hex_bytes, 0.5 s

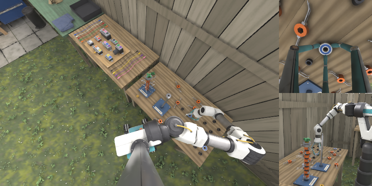R 537 1151 186, -4 100 4, -48 1 -88, 44, tips 0 -29 198, 25 15 198, -24 14 198. Base. Camera 1164, -1 93 36, 100 1 0

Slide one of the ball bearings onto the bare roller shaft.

7CE7FF6B6800800800D518008008007F97F18028037ED800800800800
